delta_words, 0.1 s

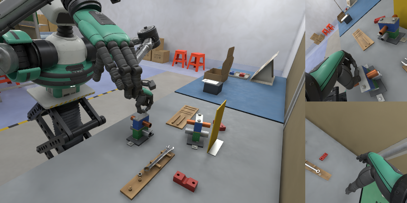R -70 122 350, 0 100 0, 82 0 -58, 96, tips 15 -12 123, 21 106 124, 4 106 125, -13 107 122, -28 104 102. L -14 368 686, 0 100 0, -56 0 -83, 2, tips 17 -34 106, 19 -58 108, 6 -45 62, -10 -43 56, -22 -41 51. Base. Camera 483, 2 42 91, 100 -6 0

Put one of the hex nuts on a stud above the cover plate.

R right 1 down 1 near 1t500500500 L down 2 cw 4 close 2t500496498i501505498m500500500r500500500l501501501 B500500500
